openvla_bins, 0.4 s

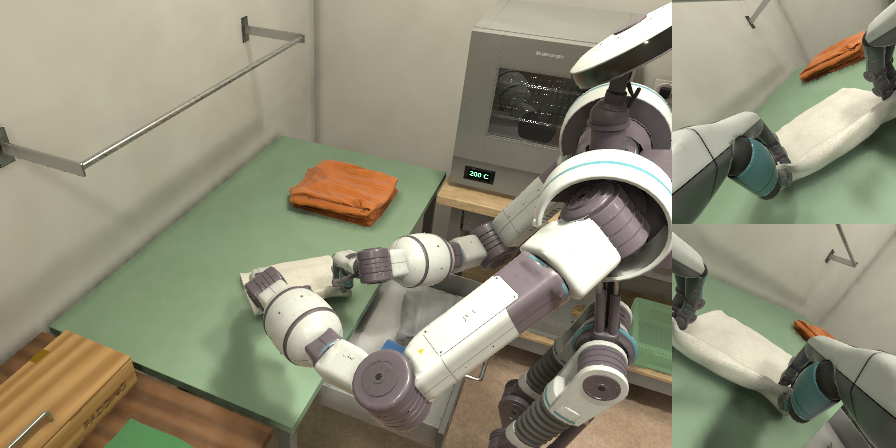R 19 179 1641, -9 69 72, -32 -70 64, 1, tips 19 53 151, 29 73 154, 6 74 153. L -194 220 1584, -7 69 72, 31 70 -64, 0, tips 23 -51 151, 29 -73 154, 6 -71 153. Base. Camera 1938, 1 -82 -57

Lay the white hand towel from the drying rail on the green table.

130 138 127 128 128 128 1 128 128 128 128 128 128 128 128 128 130 137 127 128 128 128 0 128 128 128 128 128 128 128 128 128 128 128 128
